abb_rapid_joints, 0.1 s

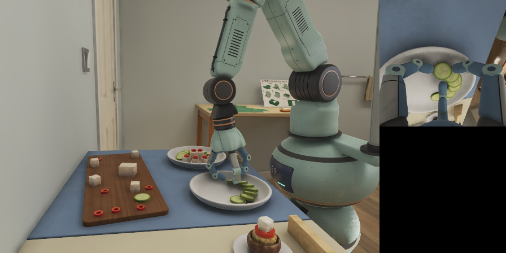R joints -16 25 132 14 26 -143, 278 123 19, -19 9 -98, -80 56 21, 40, tips 0 -28 132, 25 14 132, -24 14 132. Torso joints 291. Base. Camera 525 780 309, -17 -96 -20, -98 17 3
MoveAbsJ [-16.1,25.2,132.2,14.2,26.0,-142.7], vmax, fine, tool0;
g_MoveTo 40.3;
Set_thumb [0.0,-28.1,132.2];
Set_index [24.8,13.6,131.8];
Set_middle [-24.4,13.9,132.3];
Set_torso [291.4];
Set_base [0.0,0.0,0.0];

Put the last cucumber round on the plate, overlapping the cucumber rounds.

MoveAbsJ [-16.3,23.2,131.8,13.1,28.4,-141.4], vmax, fine, tool0;
g_MoveTo 40.5;
Set_thumb [0.0,-27.7,132.1];
Set_index [24.8,14.6,132.8];
Set_middle [-24.0,13.7,132.2];
